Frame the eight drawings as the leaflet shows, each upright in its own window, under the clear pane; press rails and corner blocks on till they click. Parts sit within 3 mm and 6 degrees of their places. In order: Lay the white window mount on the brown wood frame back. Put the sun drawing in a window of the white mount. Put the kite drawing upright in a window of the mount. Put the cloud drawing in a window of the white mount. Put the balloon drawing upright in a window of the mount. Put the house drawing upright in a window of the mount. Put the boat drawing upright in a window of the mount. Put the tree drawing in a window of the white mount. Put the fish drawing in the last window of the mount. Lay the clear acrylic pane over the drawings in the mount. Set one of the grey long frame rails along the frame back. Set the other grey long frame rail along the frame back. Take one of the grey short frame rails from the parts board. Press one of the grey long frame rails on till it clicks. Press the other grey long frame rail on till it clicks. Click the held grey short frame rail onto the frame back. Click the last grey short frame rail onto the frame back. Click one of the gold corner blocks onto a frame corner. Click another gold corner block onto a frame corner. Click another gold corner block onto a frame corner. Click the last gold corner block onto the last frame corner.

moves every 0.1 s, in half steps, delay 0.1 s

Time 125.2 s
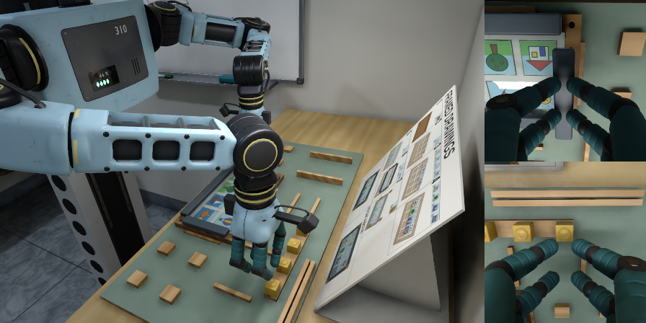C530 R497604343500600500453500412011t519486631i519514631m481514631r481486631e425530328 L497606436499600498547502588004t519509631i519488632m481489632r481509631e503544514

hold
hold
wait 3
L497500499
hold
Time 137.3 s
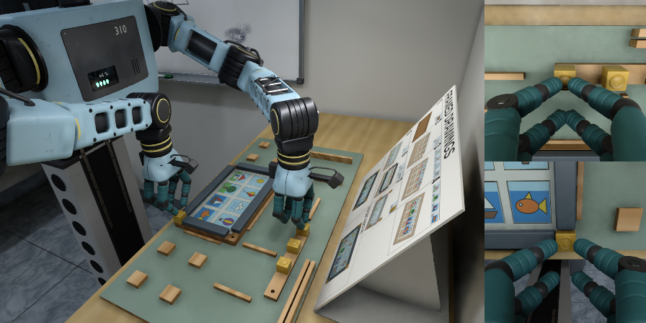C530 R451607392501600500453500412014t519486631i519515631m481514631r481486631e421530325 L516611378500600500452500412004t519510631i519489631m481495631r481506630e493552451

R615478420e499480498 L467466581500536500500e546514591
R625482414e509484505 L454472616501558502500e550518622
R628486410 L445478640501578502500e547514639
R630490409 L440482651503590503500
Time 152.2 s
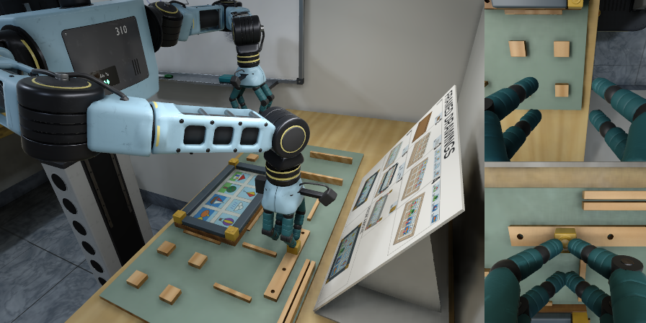C530 R510612366500600500453500411004t518490632i519510632m481505630r481494630e440535343 L498587467500600500412500548050t519533631i519467631m481467631r481533631e484531542

R496470515
R496462544
R494462582
R493468618
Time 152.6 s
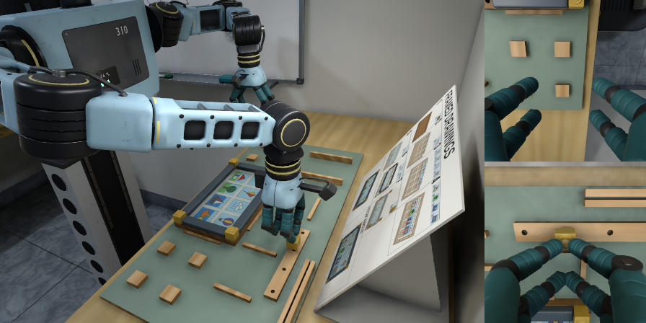C530 R510608368500600500454500411004t518490632i519511632m481505630r481494630e440533343 L499587467500600500412500548050t519533631i519467631m481467631r481533631e484530542

R491474643
R492478655500502500500
R492482660
R490486661 L497498499
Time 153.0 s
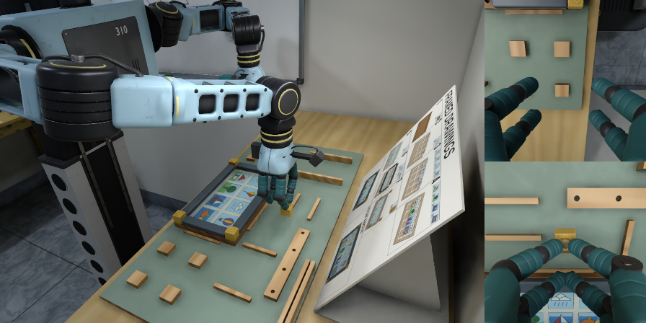C530 R509604389500600500453500412004t518490632i519511632m481505630r481494630e445531350 L499587467500600500412500548050t519533631i519467631m481467631r481533631e484530542

R489490659
R488494660
R491498647
R492506625
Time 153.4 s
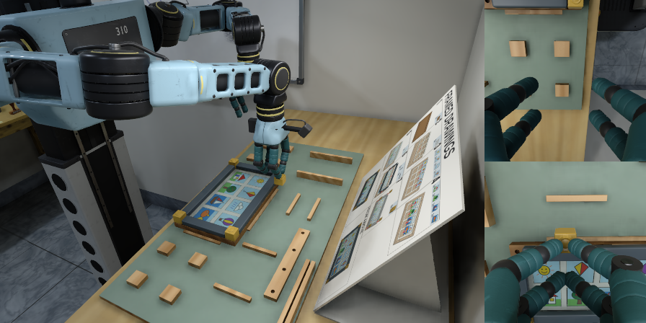C530 R508602415500600500453500412004t518490632i519511632m481505630r481494630e451531365 L499587467500600500412500548050t519533631i519467631m481467631r481533631e484531542

R492510587
R494508549
hold
hold
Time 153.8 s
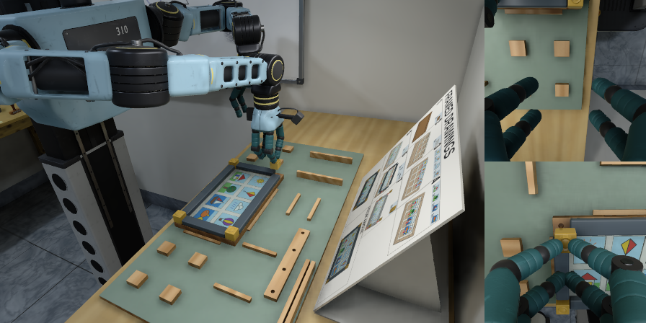C530 R507603432500600500453500412004t518490632i519511632m481505630r481494630e454533378 L499587467500600500412500548050t519533631i519467631m481467631r481533631e484531542

hold
hold
R507510497499500498500
R515520495
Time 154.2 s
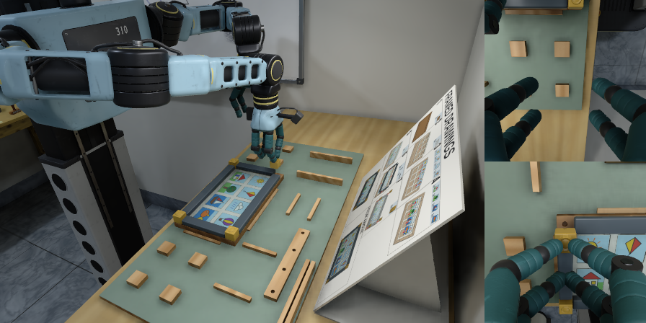C530 R507604432500600500453500412004t518490632i519511632m481505630r481494630e454533379 L499587467500600500412500548050t519533631i519467631m481467631r481533631e484531542

R514528496
R505526497499500498500
R498518496
R494512496
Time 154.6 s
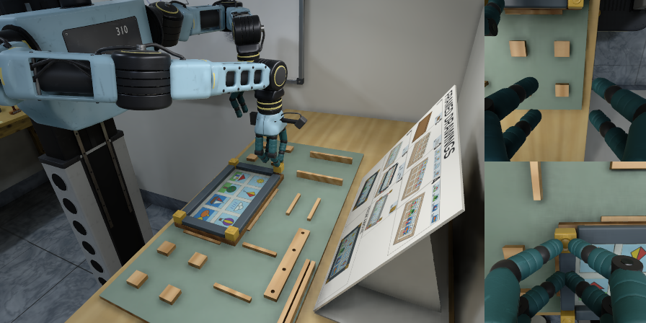C530 R509607432500600500453500412004t518490632i519511632m481505630r481494630e454535381 L499587467500600500412500548050t519533631i519467631m481467631r481533631e484531542

R494514496
R495516498
R497514499
hold
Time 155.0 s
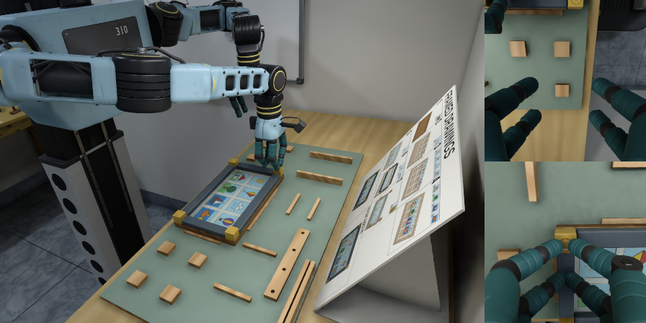C530 R509610432501600499453500412004t518490632i519511632m481505630r481494630e454537381 L498587467500600500412500548050t519533631i519467631m481467631r481533631e484531542

hold
hold
R497514499
R497520499
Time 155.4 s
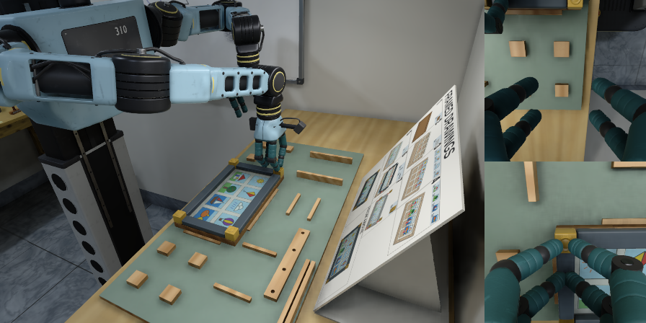C530 R509610432501600499453500412004t518490631i519511632m481505630r481494630e454537381 L498587467500600500412500548050t519533631i519467631m481467631r481533631e484531542

R497524499
R497526499
hold
R502500499500500500500
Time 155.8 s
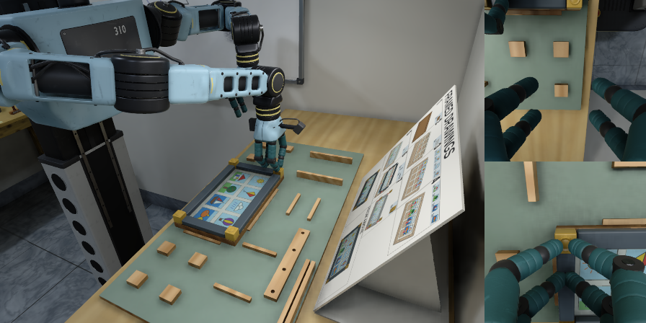C530 R509611432502600499453500412004t518490631i519511631m481505630r481494630e454537382 L498587467500600500412500548050t519533631i519467631m481467631r481533631e484531542

hold
hold
hold
hold
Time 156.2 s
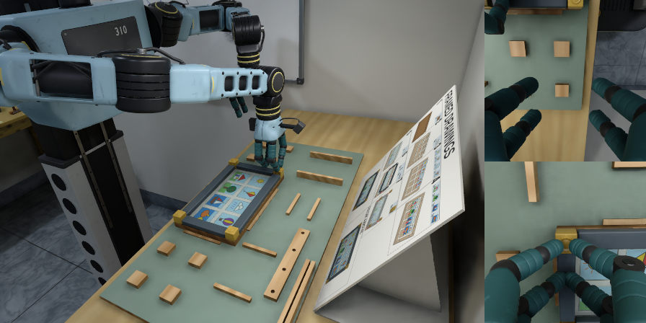C530 R509610432502600498452500412004t518491631i519511631m481505630r481494630e454537382 L499587467500600500412500548050t519533631i519467631m481467631r481533631e484531542

hold
R499498498
R499494498
hold
hold
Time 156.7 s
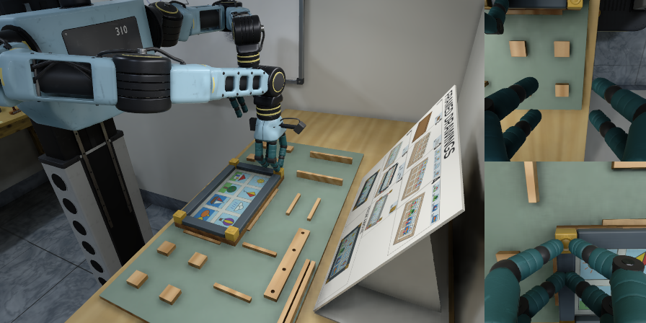C530 R509610432502600499452500412004t518491631i519511632m481505630r481494630e454537382 L499587467500600500412500548050t519533631i519467631m481467631r481533631e484531542

hold
R499496498t500507496i500486493m500492495r500509495
R499498498t500495499i500500497m500506499r500495499
Rt500481500i500516499m500522501r500479501
R497494499t500477501i500522500m500526502r500473502
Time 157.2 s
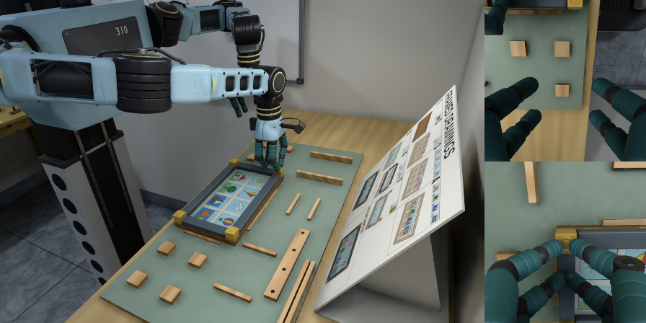C530 R509610432502600499452500412007t518489630i519511631m481508629r481492630e454537381 L499587467500600500412500548050t519533631i519467631m481467631r481533631e484531542

R497484499m500521501r500478501
R494472496
R483458477
R468450453501500502500
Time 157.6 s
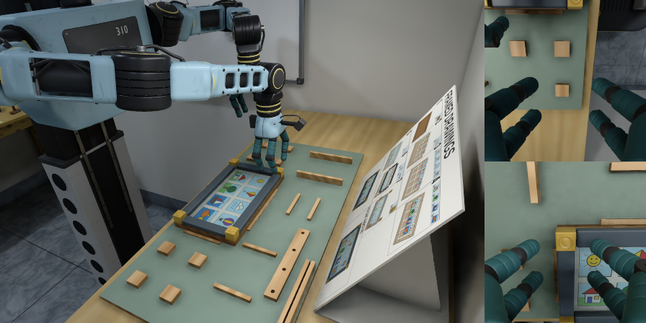C530 R509608431502600499453500412048t518468631i519532631m481532631r481468631e454536381 L499587467500600500412500548050t519533631i519467631m481467631r481533631e484531542

R448444420
R433444397
R421444382502500504500
R416446376
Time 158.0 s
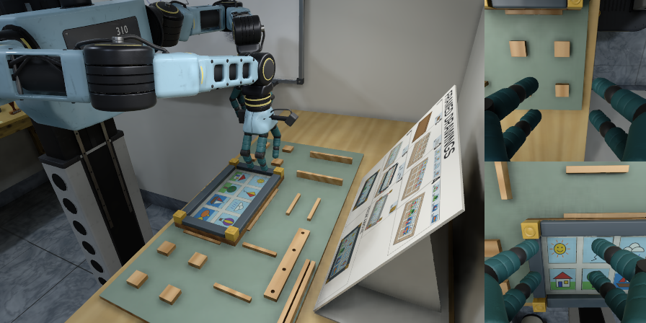C530 R501599419503600499453500412049t518468631i519533631m481533631r481467631e452530366 L499587467500600499412500548050t519533631i519467631m481467631r481533631e484531542

R415448374
R415450372500500504500
R415454372501500506500
R415460374
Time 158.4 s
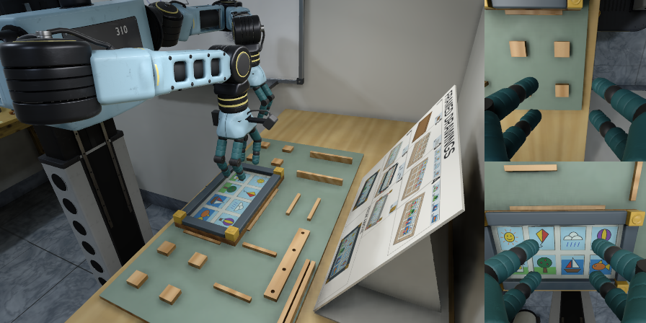C530 R489591399502600500453501412049t518468631i519533631m481533631r481467631e441523343 L499587467500600499412500548050t519533631i519467631m481467631r481533631e484530542

R425472389
R439486409
R460494441
hold
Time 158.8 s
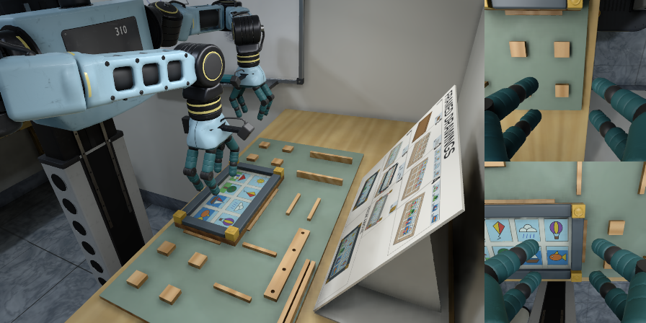C530 R477587382501600501452501412049t518468631i519533631m481533631r481467631e425521329 L498587467500600500412500548050t519533631i519467631m481467631r481533631e484530542

R491500489
hold
hold
hold
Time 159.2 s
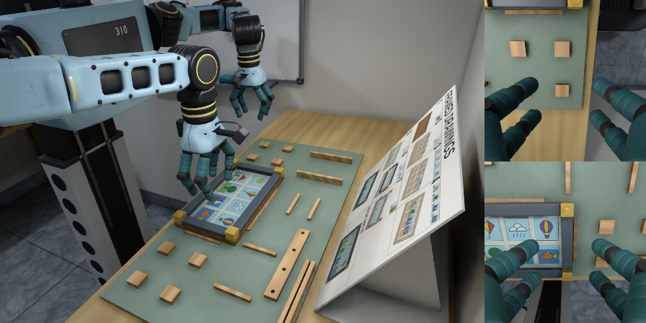C530 R476587379500600500452500412049t518468631i519533631m481533631r481467631e421521326 L499587467500600500412500548050t519533631i519467631m481467631r481533631e484530542

hold
hold
hold
hold
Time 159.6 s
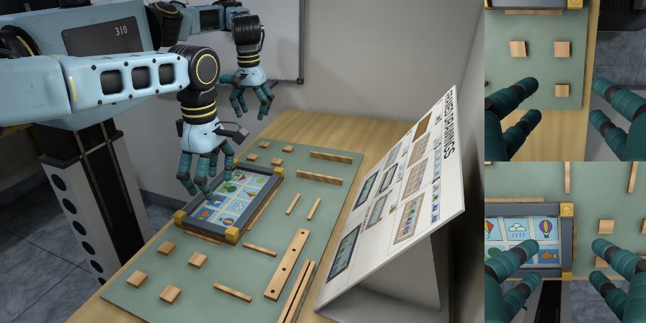C530 R476587379500600500452500412049t518468631i519533631m481533631r481467631e422521326 L498587467500600500412500548050t519533631i519467631m481467631r481533631e484530542

hold
hold
hold
hold
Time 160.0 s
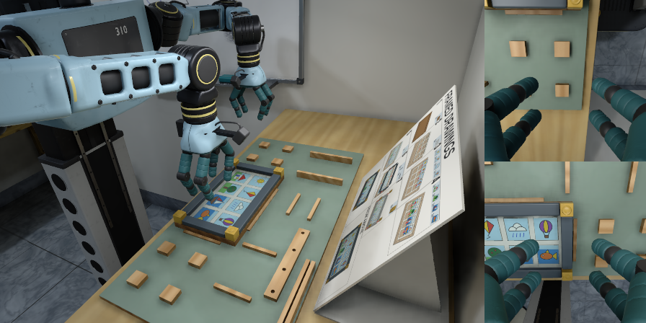C530 R476587379499600500452500412049t518468631i519533631m481533631r481467631e422521326 L499587467500600500412500548050t519533631i519467631m481467631r481533631e484530542

done
